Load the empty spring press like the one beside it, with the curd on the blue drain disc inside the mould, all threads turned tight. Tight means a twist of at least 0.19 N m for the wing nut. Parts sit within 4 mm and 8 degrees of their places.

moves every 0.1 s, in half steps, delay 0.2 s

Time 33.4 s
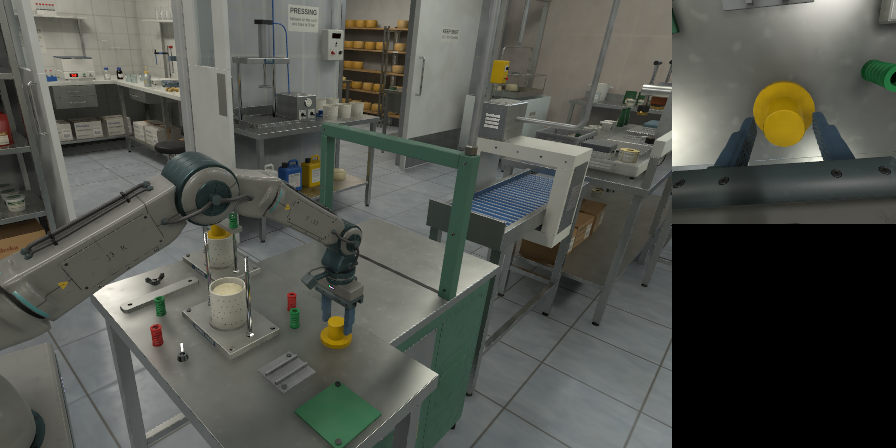C524 R508654465501600501429500571060e450554413

hold
R500498500500500500460
R500500500500500500460
R500500500500500500460
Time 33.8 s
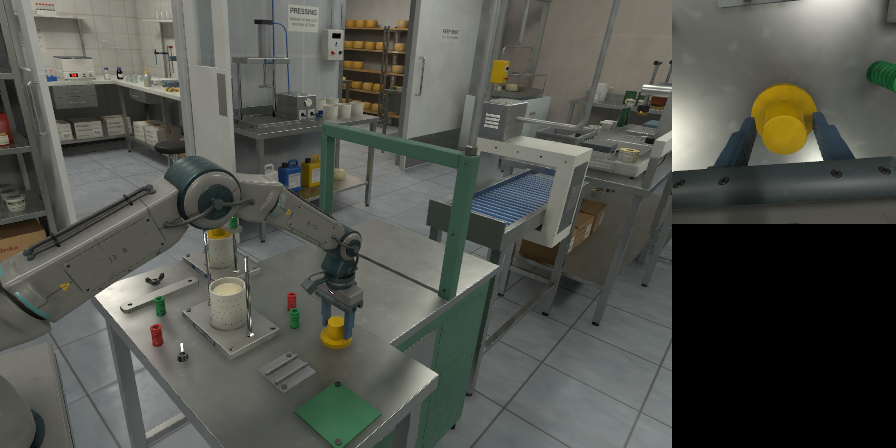C524 R508656465501600501429500571054e450555414

R500500500500500500490
R500500500500500500490
R500500500500500500490
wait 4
R496470502
R488442506
R462426518
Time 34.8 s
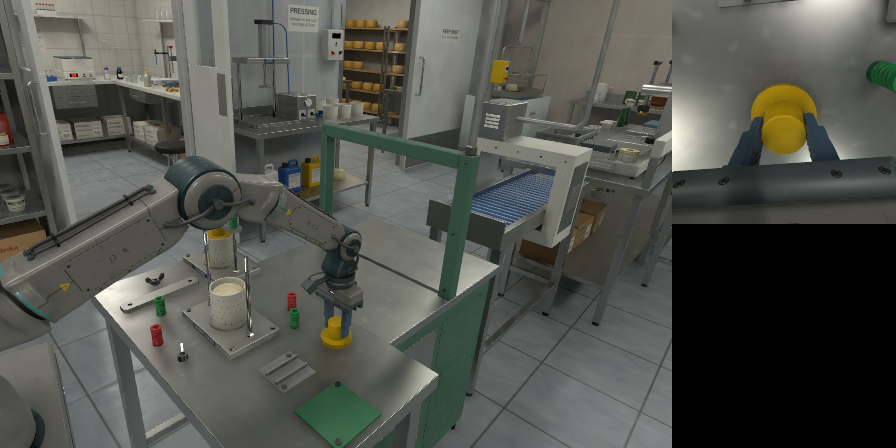C524 R508656465500600501429500571041e450555414

R434430529
R414432539
R404434541
R402436543
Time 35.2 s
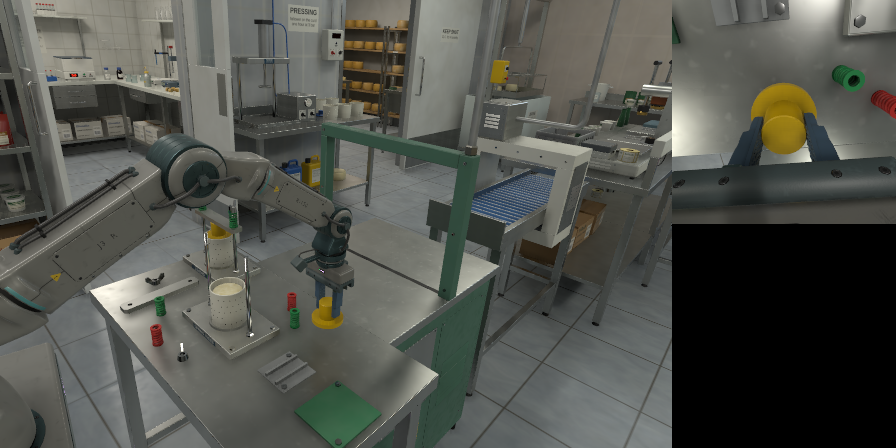C524 R500642469501600501429500571041e444544413

R402438545
R402440543
R400444537
R398460519
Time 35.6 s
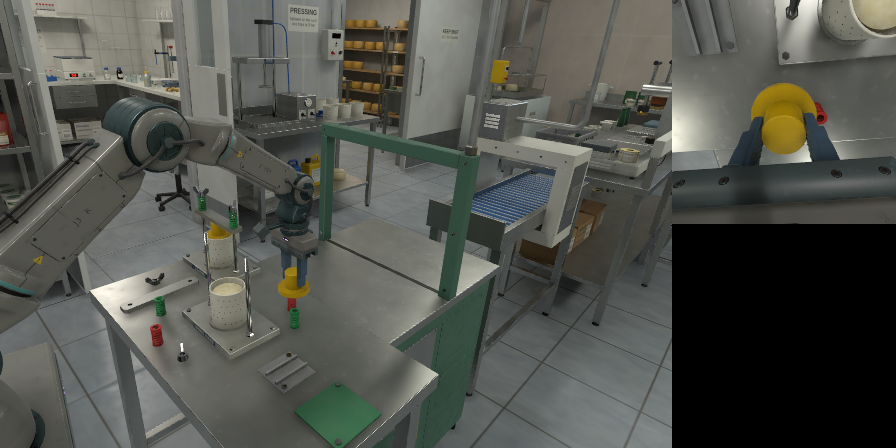C524 R478628478501600501429500571041e430532415

R398478501
R408498481
R422514467
R442522465
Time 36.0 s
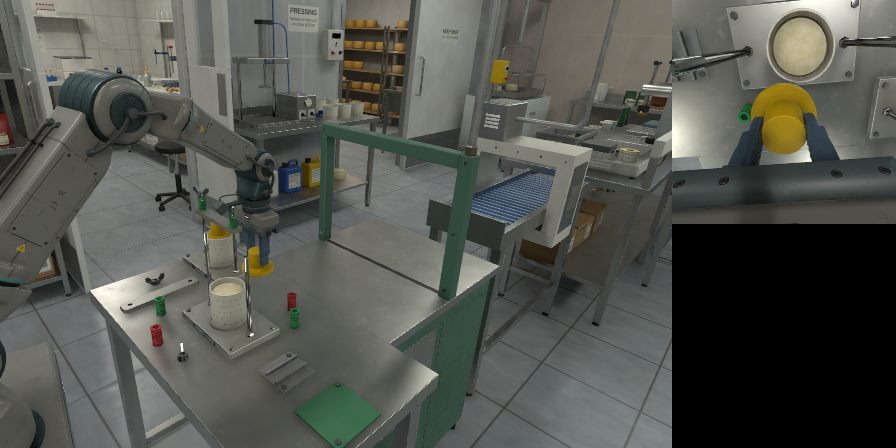C524 R453620482501600501429500571041e415521412

R460520470
R480512482
hold
R500498500500502500500
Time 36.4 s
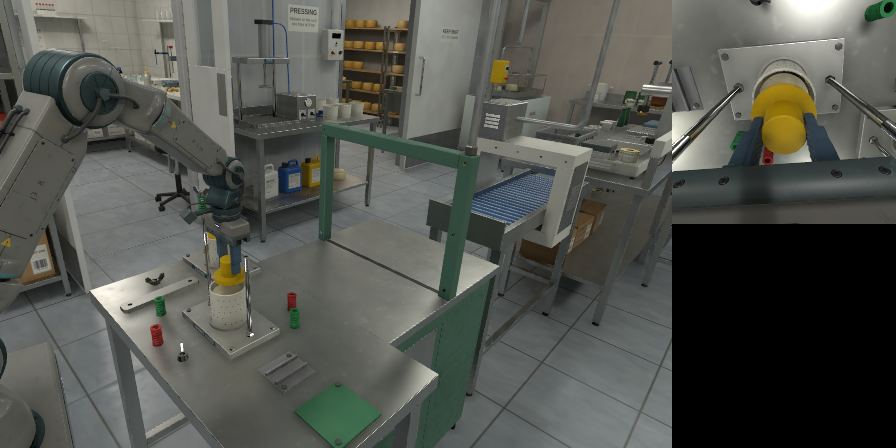C524 R443624476500600501429499571041e411517409

hold
hold
R502510502
R502520502
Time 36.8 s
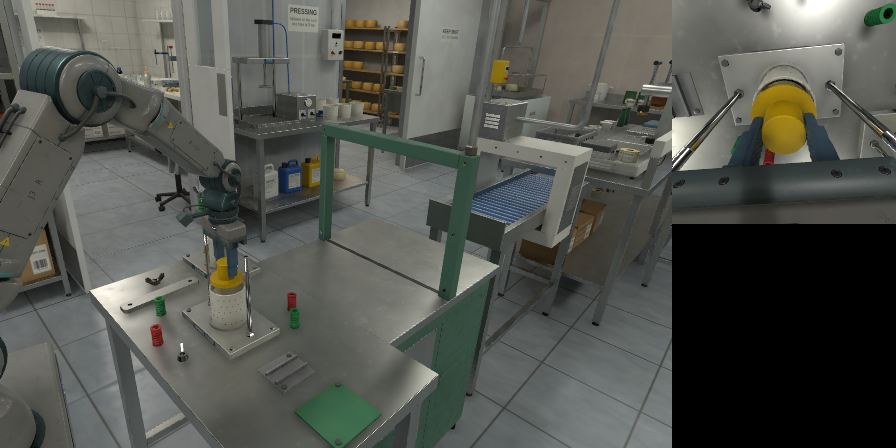C524 R442624475500600501430499571041e411517409

R500522502
R500518500498500502500
R500518498
R500516500500500500500
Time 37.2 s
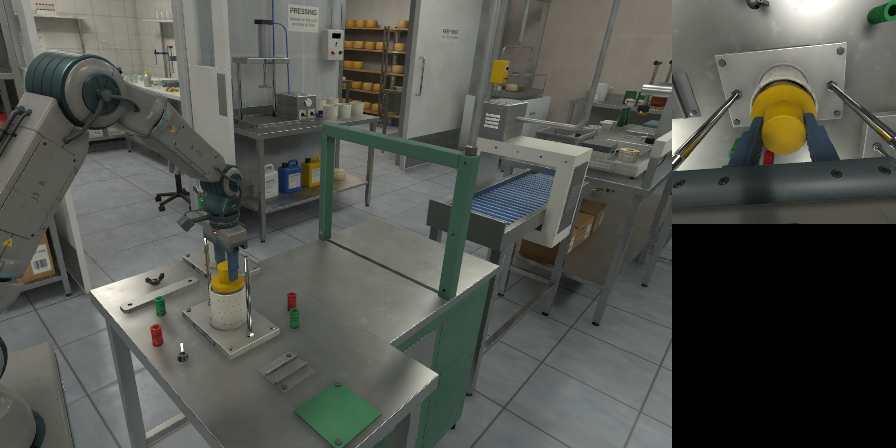C524 R442628476500600501430499571041e412518411

R500508500
hold
hold
R500500498500500500515
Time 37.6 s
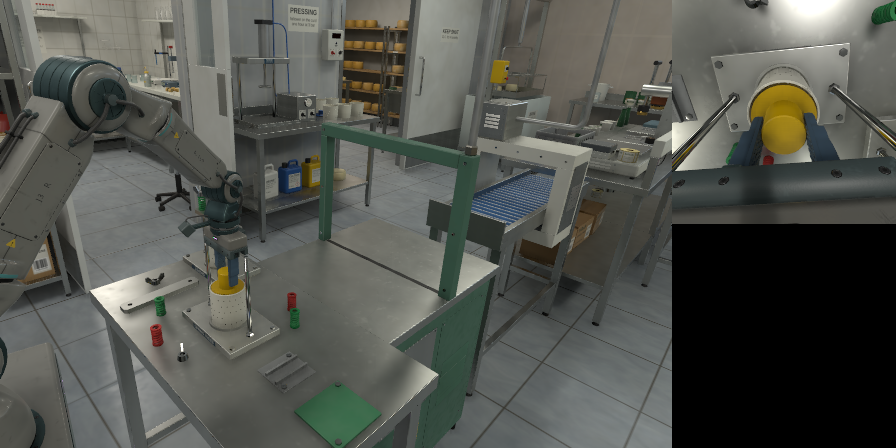C524 R442631476500600500430500571041e412519412

hold
R500500500
hold
R500484500
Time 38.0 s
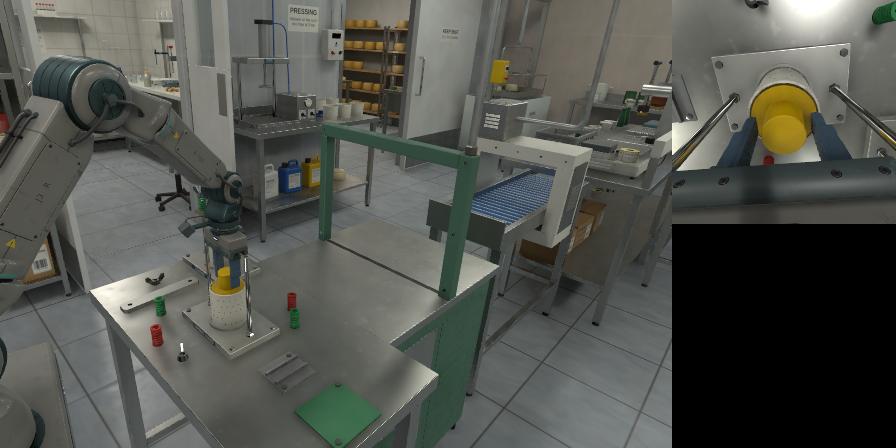C524 R442631476500600500430500571056e412519412

R500454500
R492440492
R476450476500498500500
R452472464
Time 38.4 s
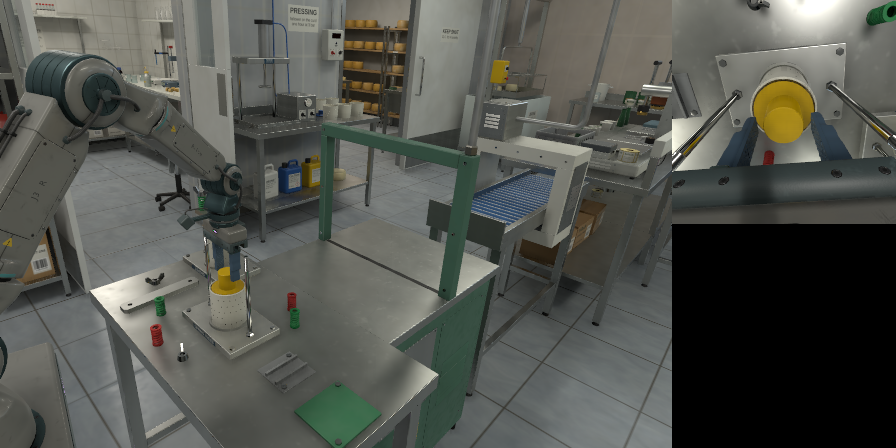C524 R442625476500600501430500571056e411518410

R428496461500498500500
R412518481500498500500
R404536517500498500500
R404546549500498500500
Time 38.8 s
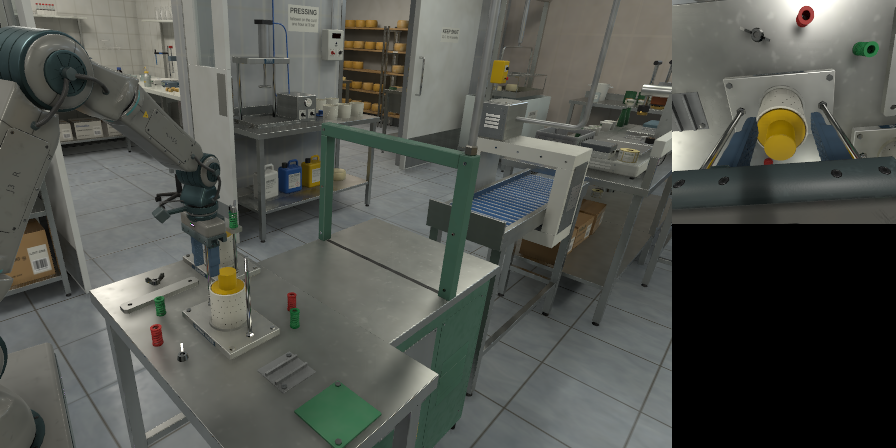C524 R430620468500600501429499570056e405511403

R407550569500498500500
R411550577500498500500
R413552579500496500500
R413552577
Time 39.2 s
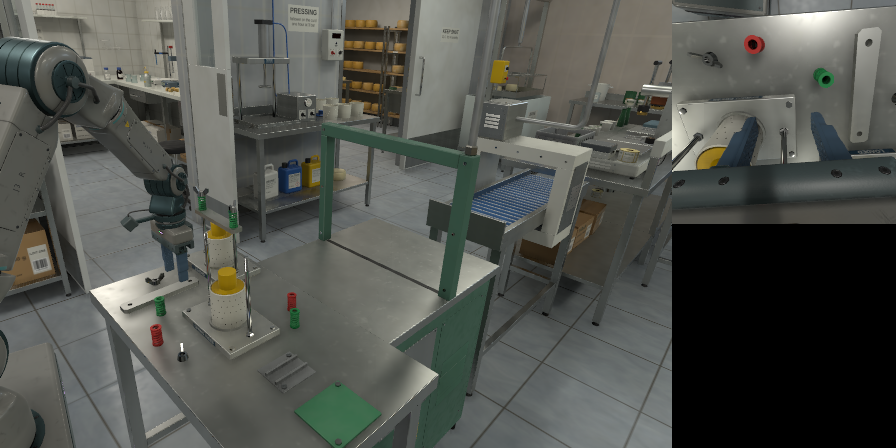C524 R407632482500600501428500569056e397517415

R417548573
R429540561502498500500
R450530546
R470518526
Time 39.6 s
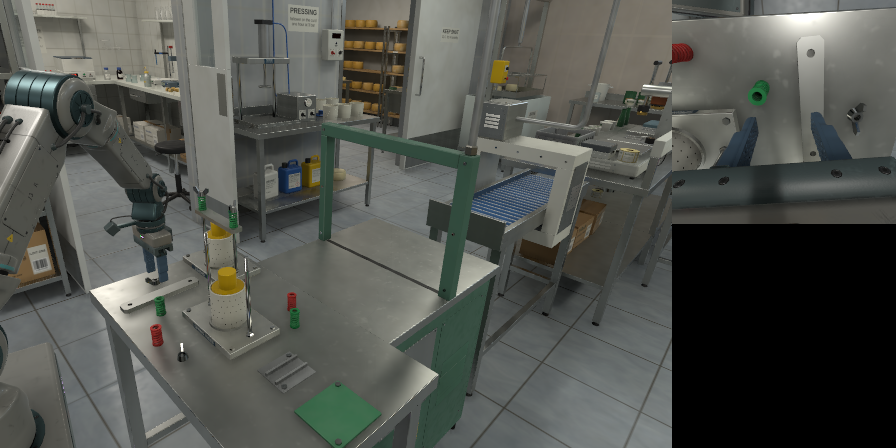C524 R391641496500600500426500568056e391526426

R488506510
hold
hold
hold
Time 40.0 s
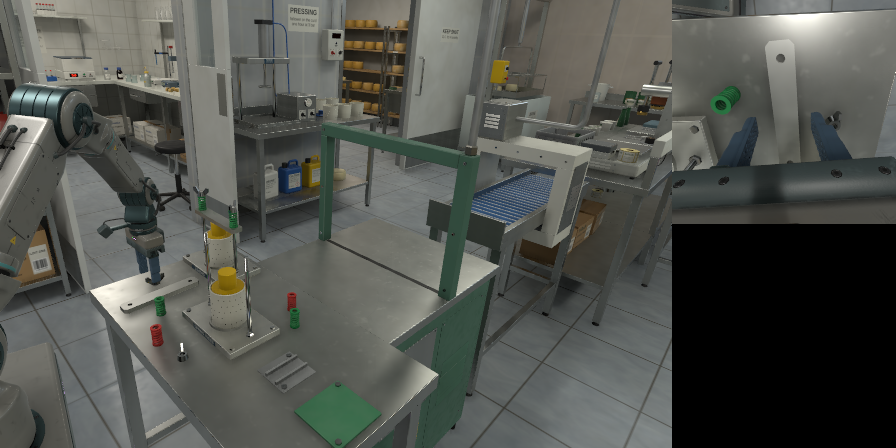C524 R385645501500600501426500567056e387531432

hold
R506524506
R512548514
R514560518
R512554516
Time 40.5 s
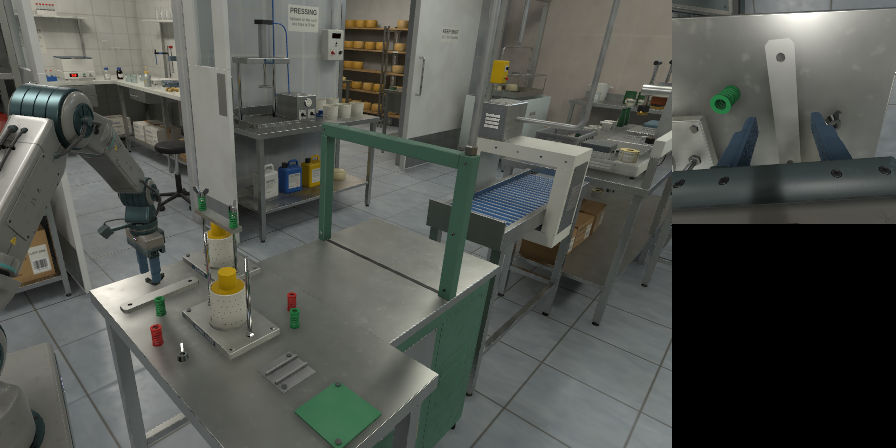C524 R385646501500600501426499567056e388533433

R508540508
R504526504
R502522500
R500518500
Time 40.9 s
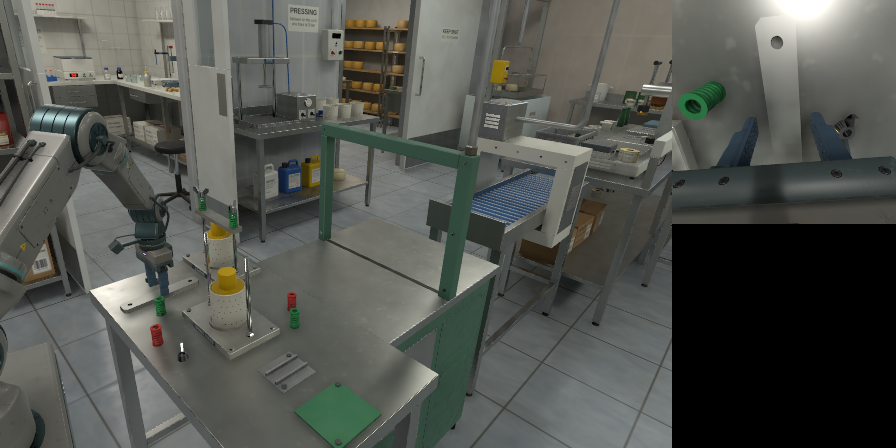C524 R388658505500600501426500567056e389541438

R500512500
hold
hold
R500498500500500500460
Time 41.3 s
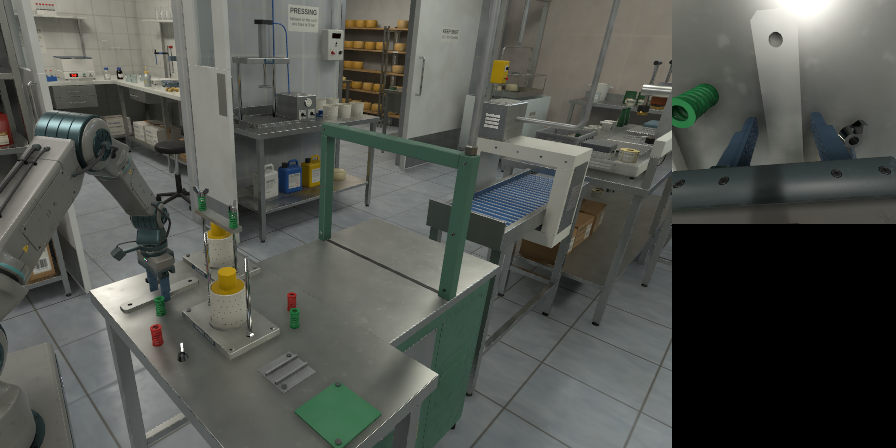C524 R388662505500600501426499567056e389543440

R500498500500500500460
R500500500500500500460
R500500498500500500490
R500500500500500500490
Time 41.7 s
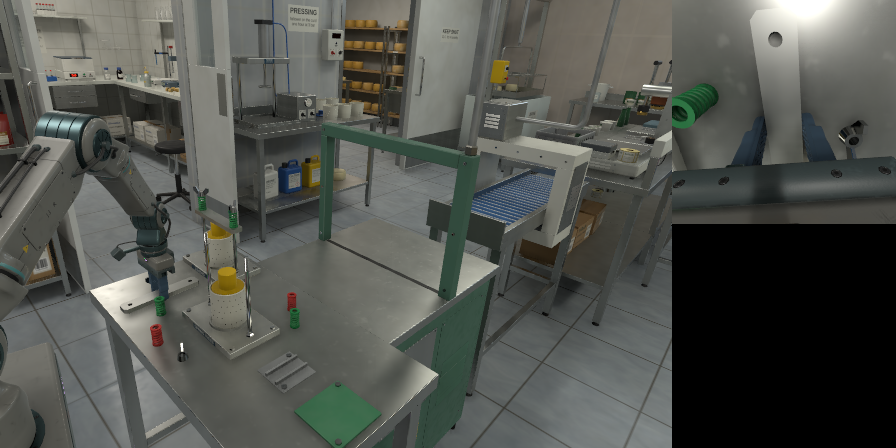C524 R388662505500600501426500567035e389543440

R500500500500500500490
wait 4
R500468500500494500500
R500436500500486500500
R500412500500476500500
R500402498500470500500
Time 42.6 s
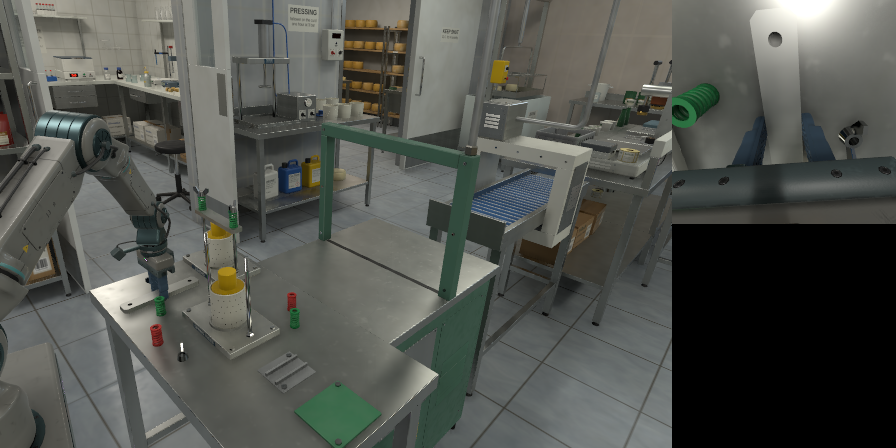C524 R388660505500600500425500566036e389542439

R500400500502468500500
R500400500502468500500
R500404498500468500500
R502406500500468500500
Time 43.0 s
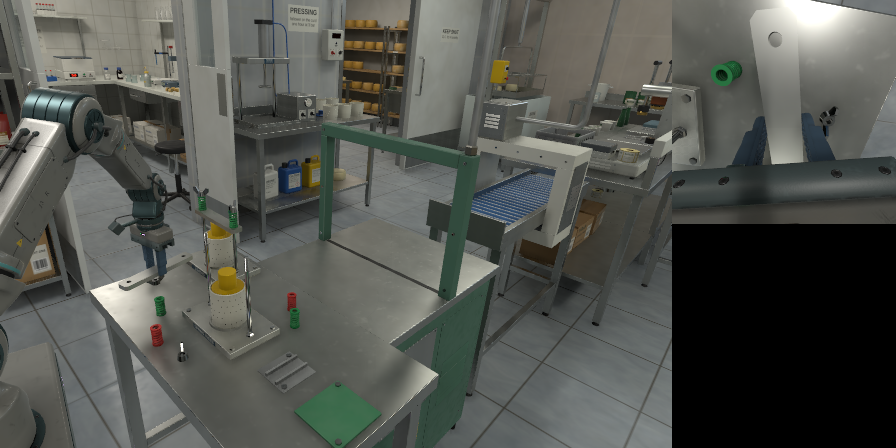C524 R388641505500600501413500549036e391532432

R504406498500468500500
R508406494500466500500
R518410486500462500500
R532418474500456500500
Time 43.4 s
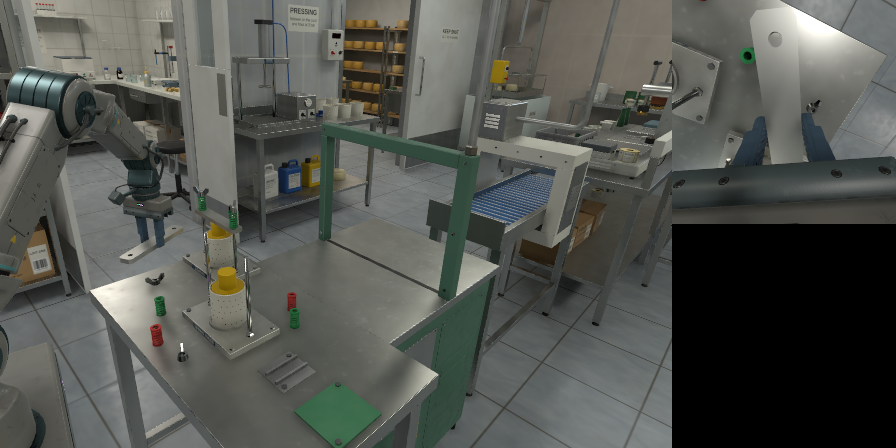C524 R388621504500600501403500526036e393524425

R556432455502452500500
R579448439502448500500
R595468427500450500500
R599486423500452500500
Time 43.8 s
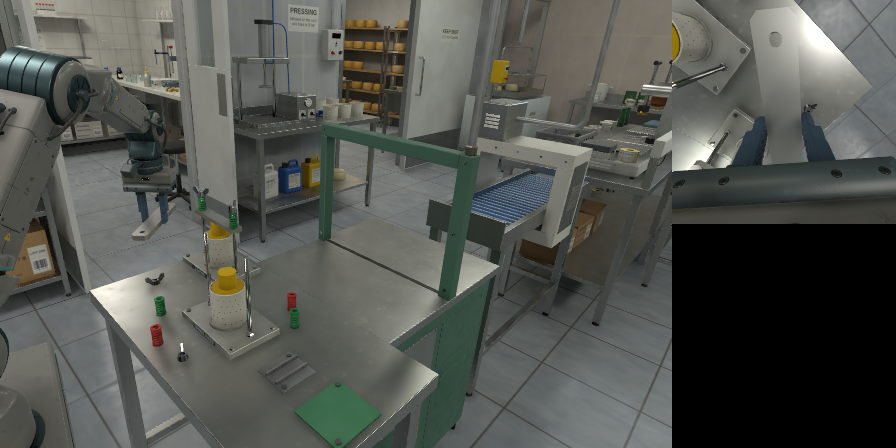C524 R395604499500600501400500493036e397517415

R599498423500454500500
R601498423500456500500
R597498425500458500500
R589498429500460498500
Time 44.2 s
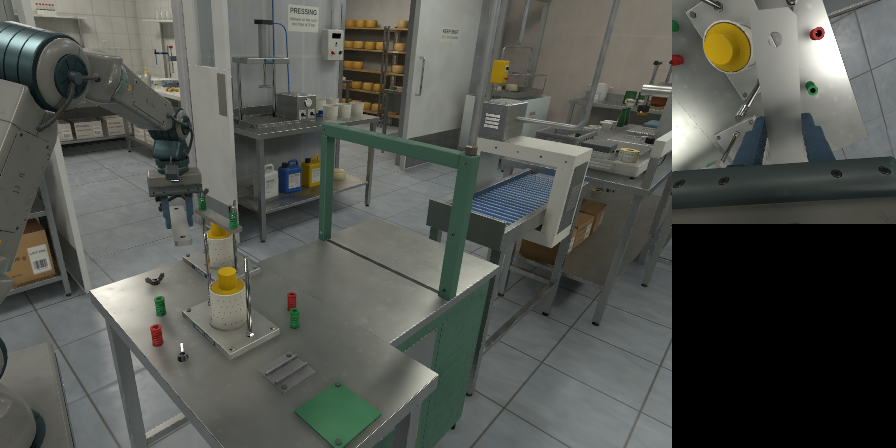C524 R417601482500600501410501457036e405510401

R568496445500468498500
R546496462500478500500
R522496482
hold
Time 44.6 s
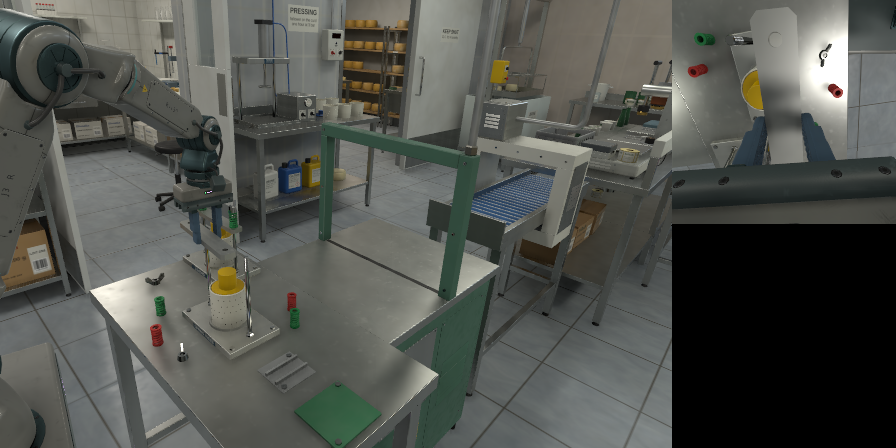C524 R436601468500600501426501433036e410507391

hold
R500496500
R502496500500498500500
R504496510
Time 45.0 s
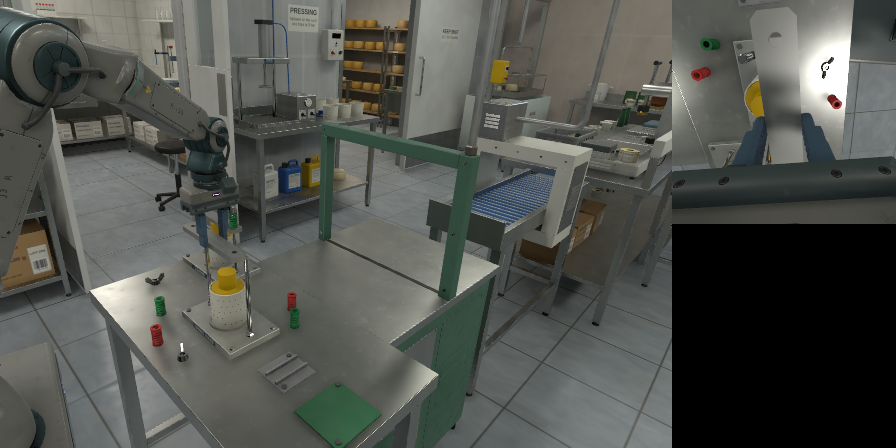C524 R438601466500600501429501430036e411507390

R510498526
R516502536
R518506538
R514506530
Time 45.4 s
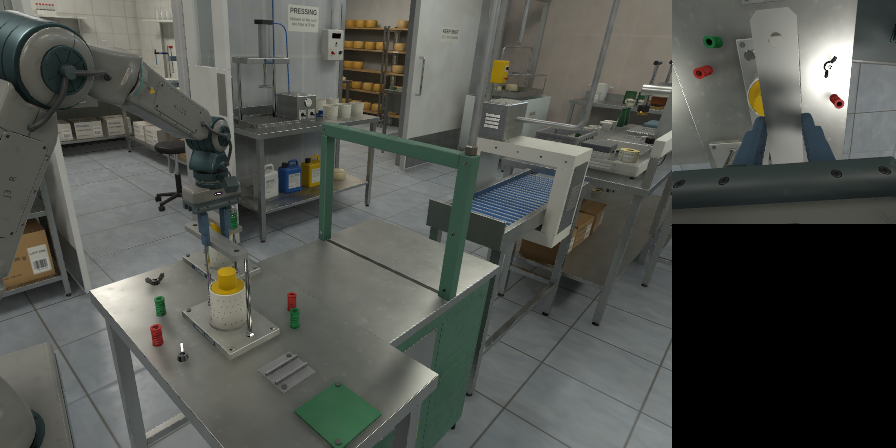C524 R440601468500600501429501429036e412508392

R506508516
R502508504
R500508498
R500506498
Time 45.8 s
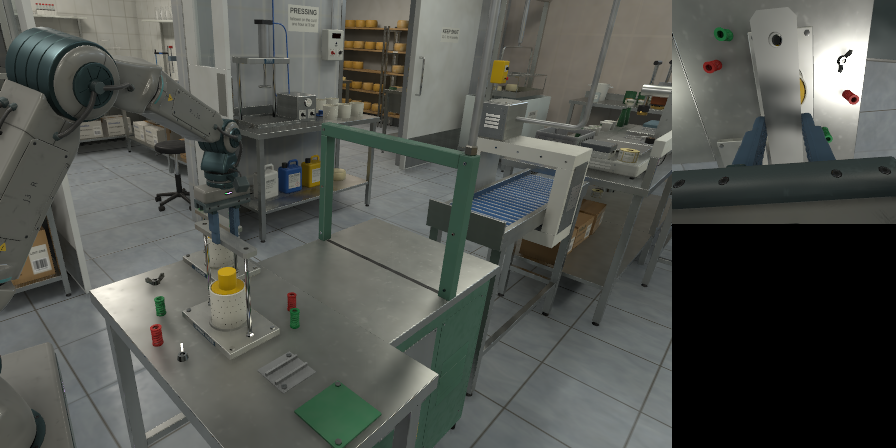C524 R443604475500600501429501429036e416512398

R500506500
R500502500
hold
hold
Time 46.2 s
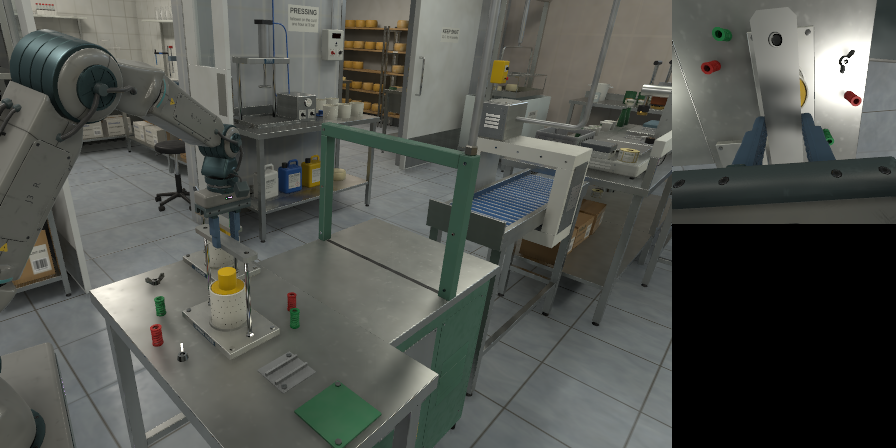C524 R443606475500600501429501429036e417512398

hold
R500496500
R500502498
R498512498
R498522498
R498530500
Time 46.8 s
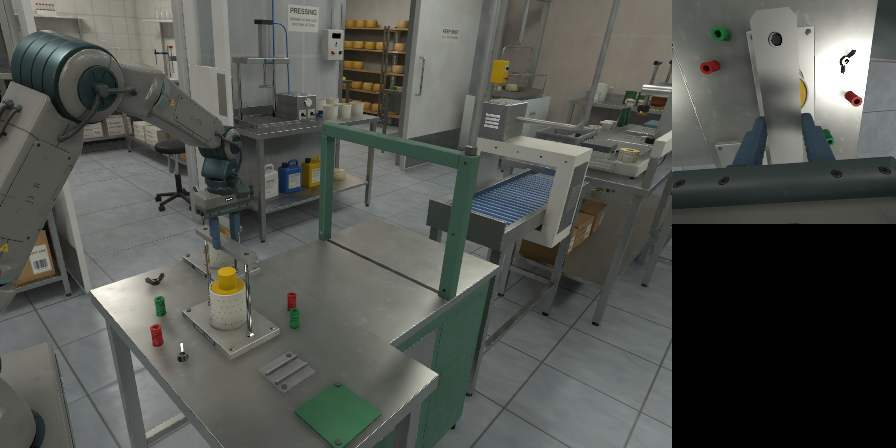C524 R443607475500600501429501429036e417513398

R500534500
R500536498
R500534498
R500530500
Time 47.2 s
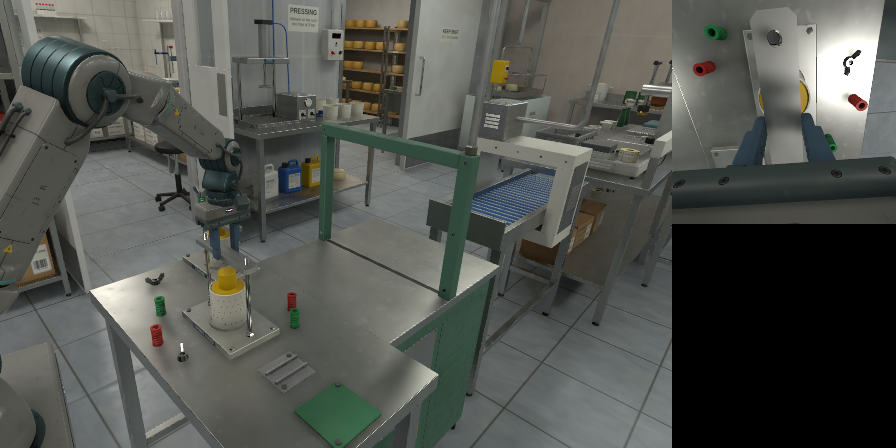C524 R443615475500600501429501429036e419515401

R500524500
R498516498
R498508498
hold
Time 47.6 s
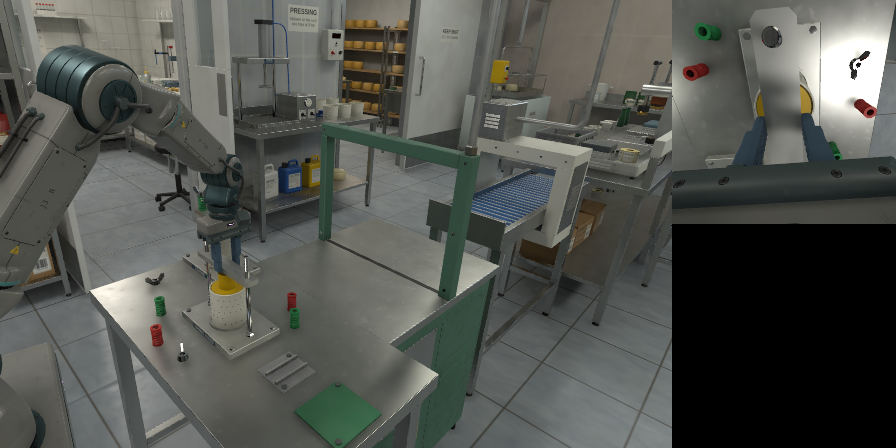C524 R443622475500600501429501429036e420517403

hold
hold
R500502500498500500516
hold
hold
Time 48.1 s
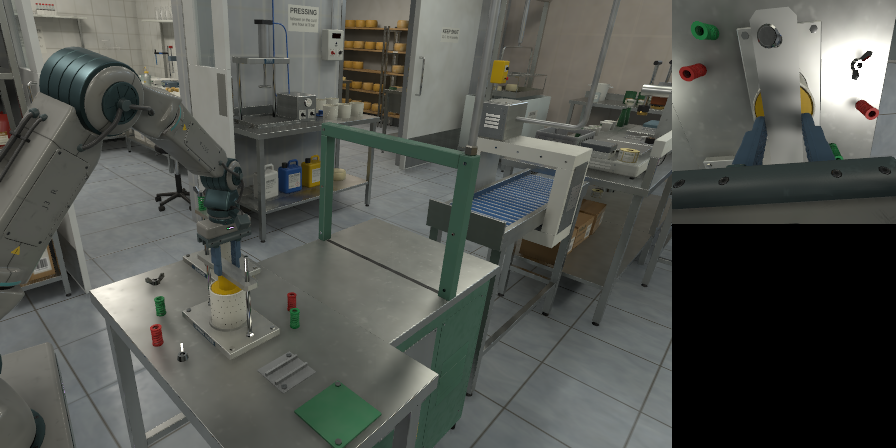C524 R442623475500600501429501429036e421517403

hold
R500486500500504500500
R498460500500510500500
R482452502500524500491
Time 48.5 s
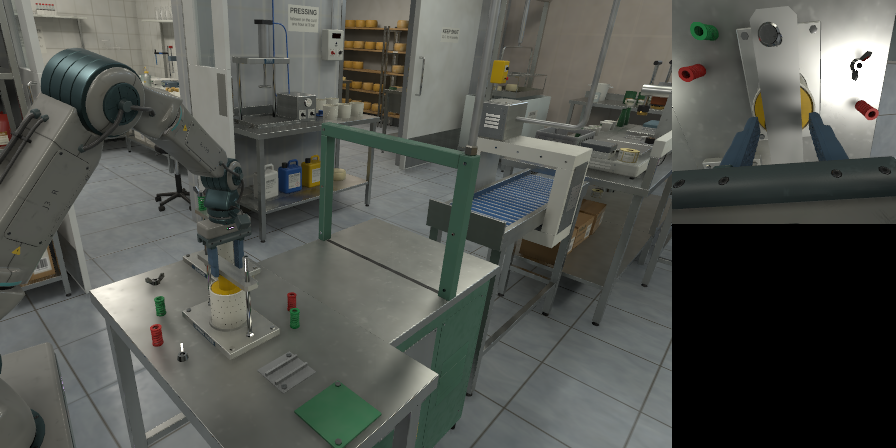C524 R442624475500600500429500429052e421518404

R458466508500542500500
R434490515500556500500
R412510521500562500500
R402522521500562500500
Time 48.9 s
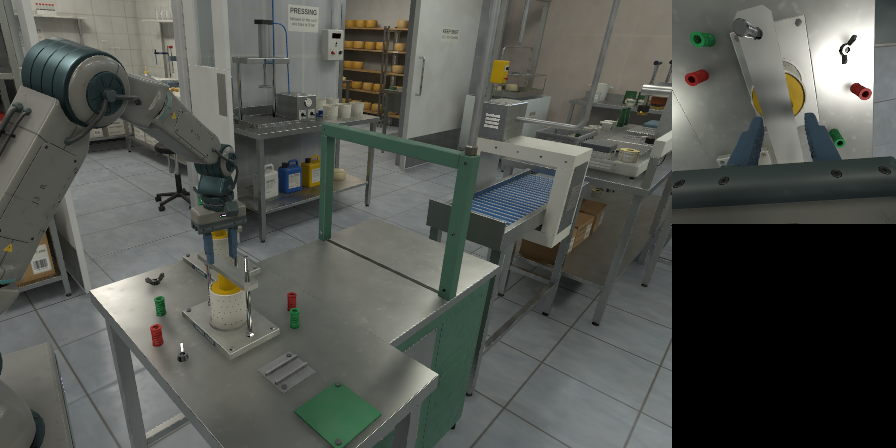C524 R436616476500600501414501448043e413514403

R398526523500562500500
R404530521500564500500
R414538519500566500500
R428550517500564500500
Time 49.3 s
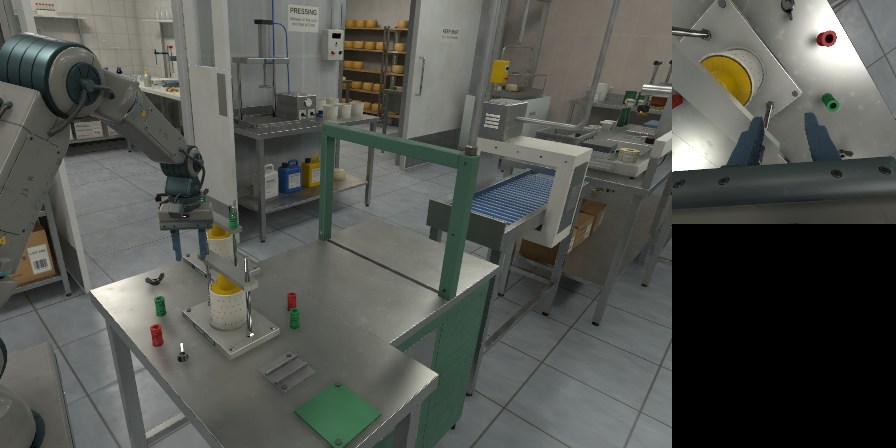C524 R418620480500600501401500487043e405513407

R440562513498564500500
R454570510500564500500
R468576508500562500500
R482572504500552500500
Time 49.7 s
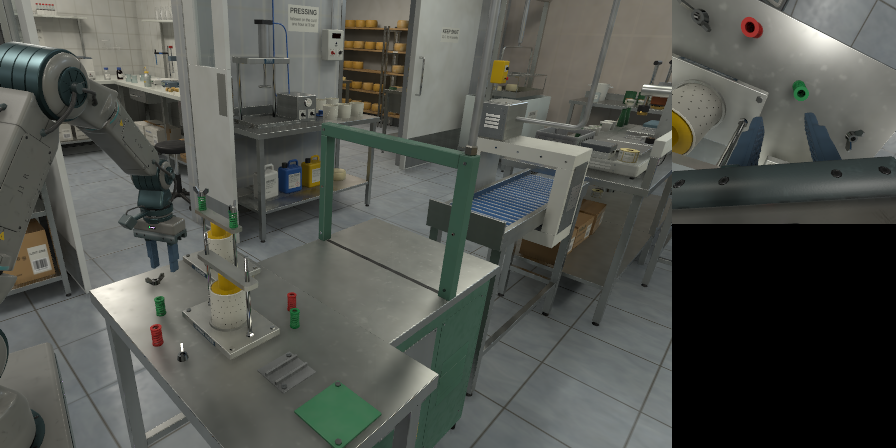C524 R401630484500600500406500535043e396517415

R492558502502538500500
R496536500502524500500
hold
R500502500
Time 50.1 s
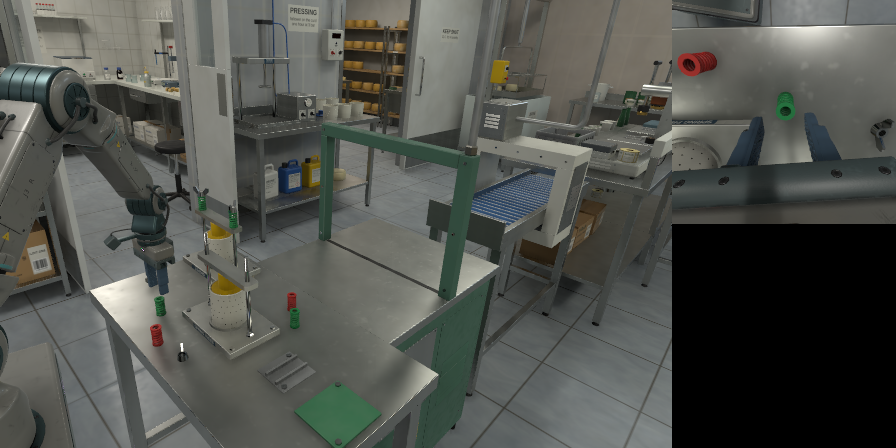C524 R396645485500600500426500568043e391524424

hold
hold
R500520500
R498538500
R498544500
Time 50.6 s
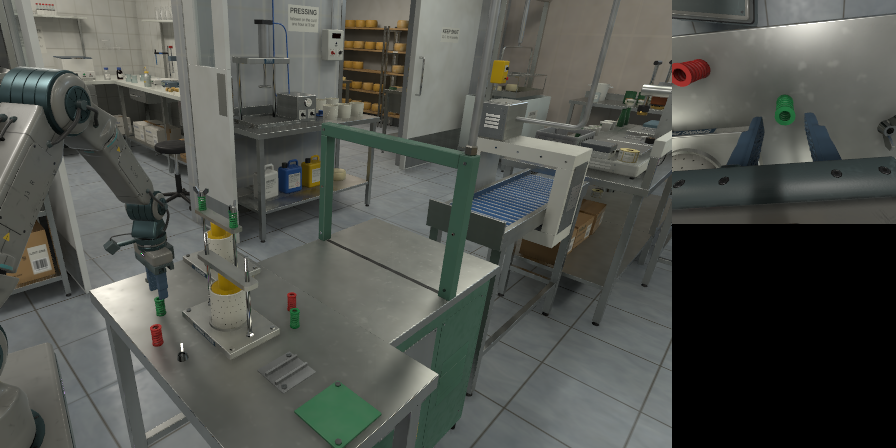C524 R396648485500600501429500571043e391525426

R500538500
R500522500
hold
hold
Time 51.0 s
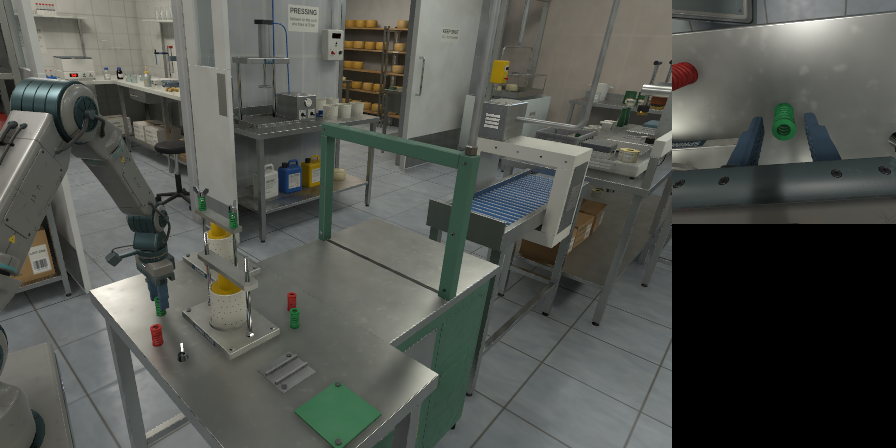C524 R396656485500600501429500571043e391529430

R502498498500500500460
R502500498500500500460
R500500500500500500469
hold
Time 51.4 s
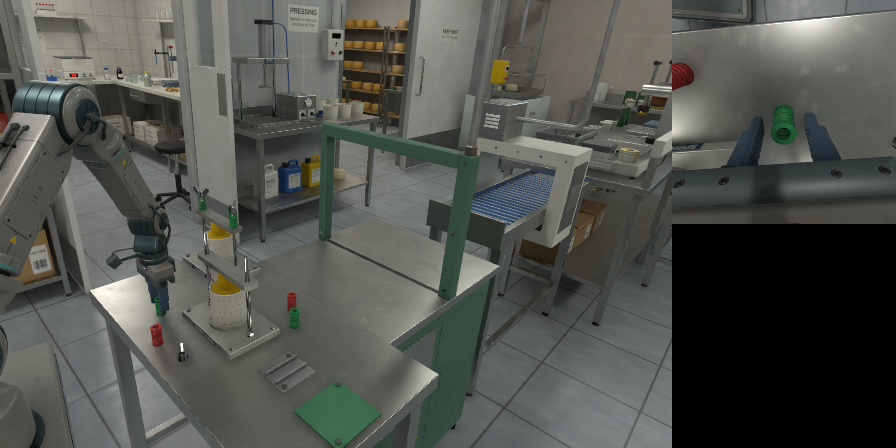C524 R396657485500600501429500571031e391530430

hold
hold
R500470500
R500438500
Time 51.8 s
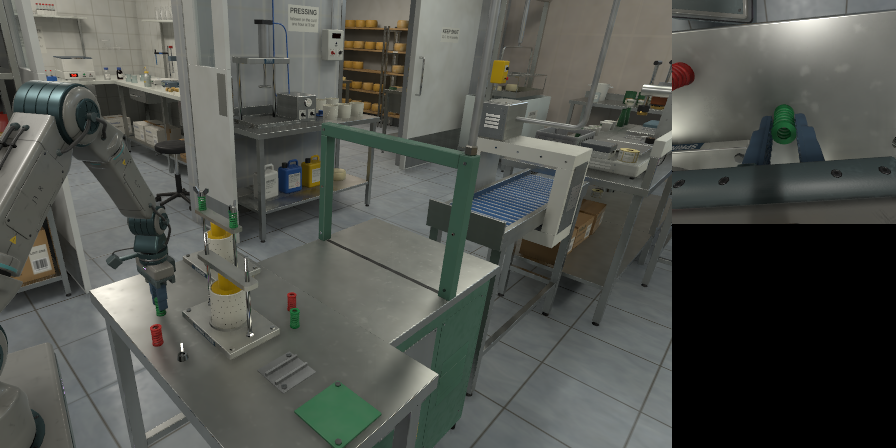C524 R396657485501600501429500571023e391530430

R500416498
R500412498
R500410500
R502410500
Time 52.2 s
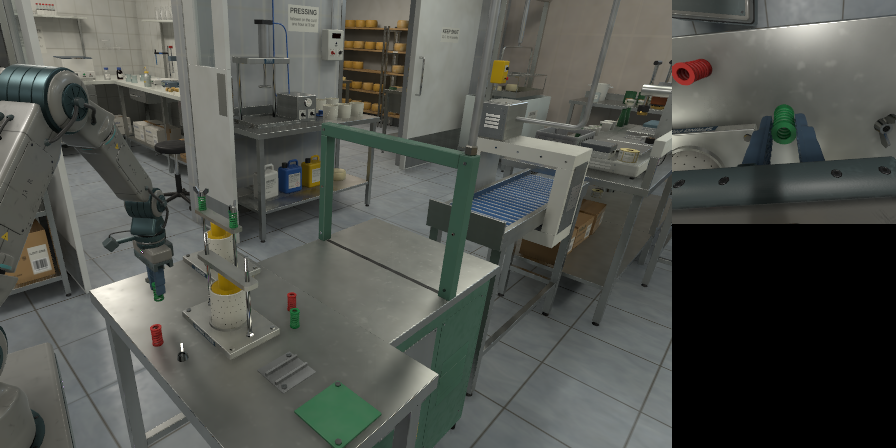C524 R396643485501600501429500571023e391524424

R508410502
R514410504
R526414504
R540416506
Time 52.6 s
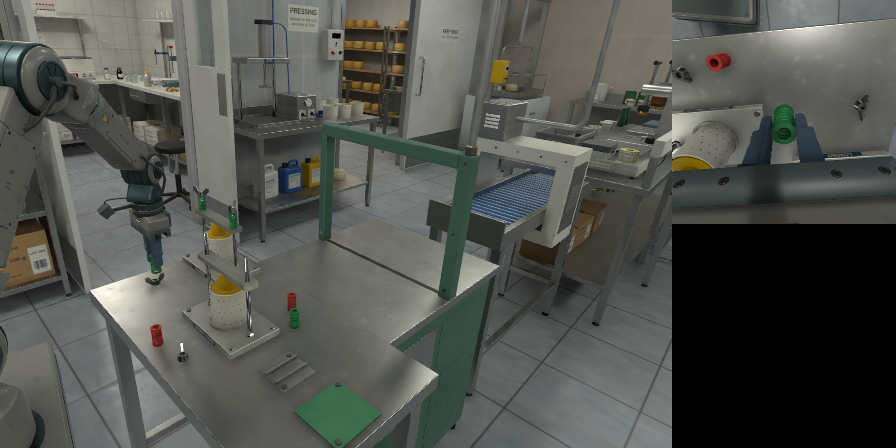C524 R397623485500600501429500571023e390515414

R562416511
R580416513
R590424515500502502500
R592438515
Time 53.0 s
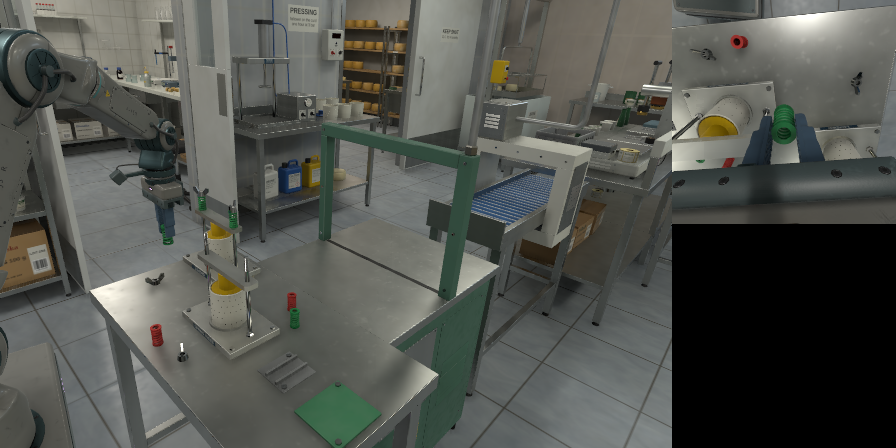C524 R407604487500600501429500571023e392511408

R576456513500500500500
R552470508
R524484504
hold
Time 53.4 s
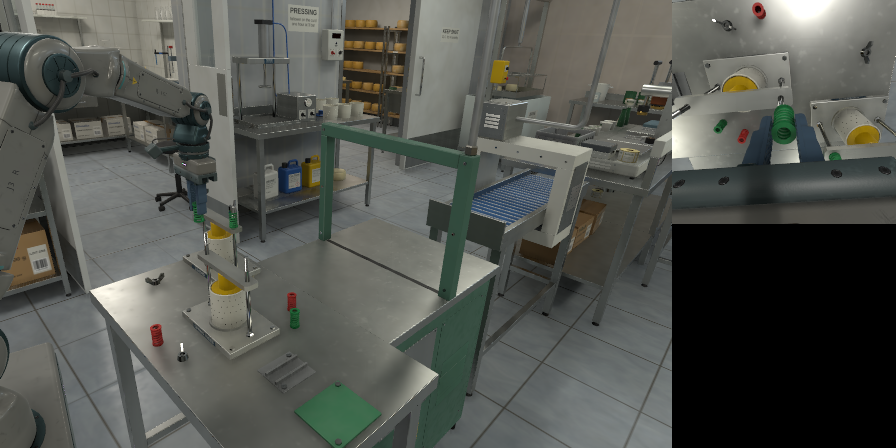C524 R425592490500600501430499571023e399512408

R500500500
hold
R500504500
R500520500
R500538500
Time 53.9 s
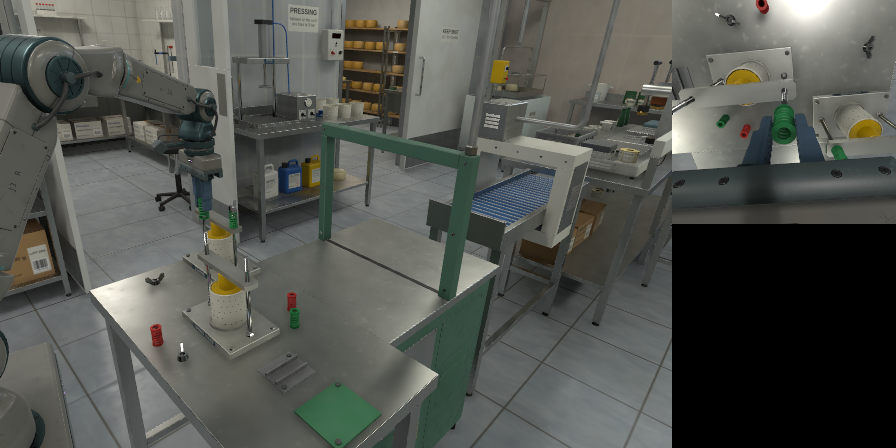C524 R427591490500600501430499571023e400513409

R500540500498500500500
R500534500
R498528498
R500524498
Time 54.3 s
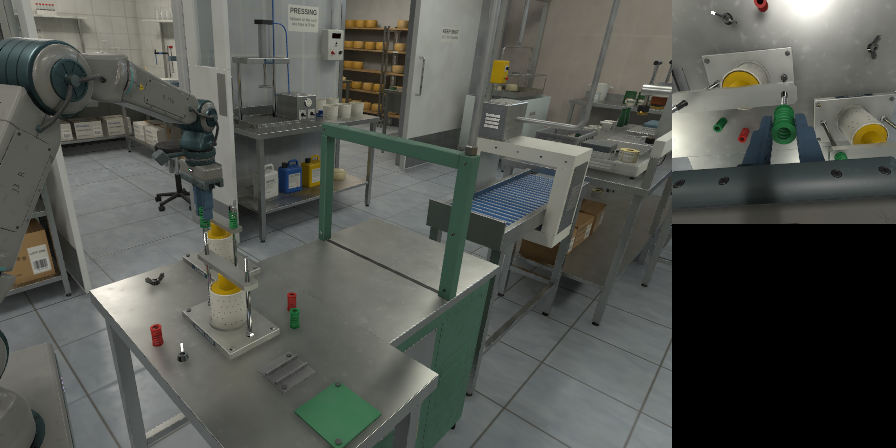C524 R427597490500600500430500571023e400514410

R500532500
R500546500
R500552500
R500550500
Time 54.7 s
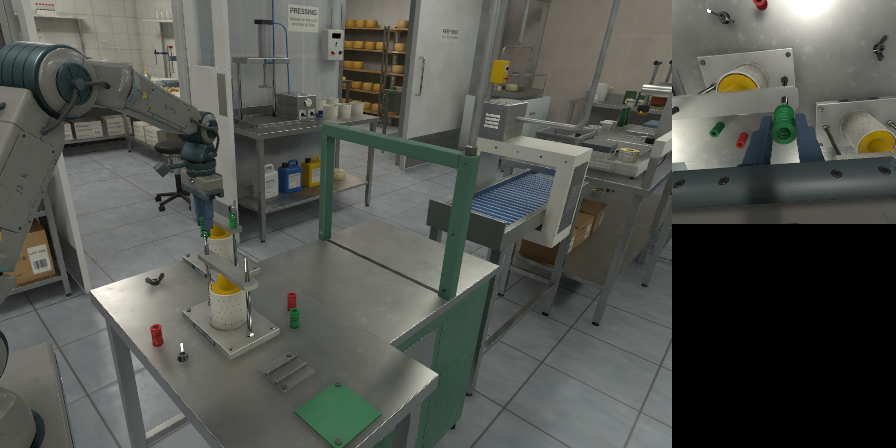C524 R427604490500600500430500571023e401516412

R500538500
R500522500
R500510498
hold
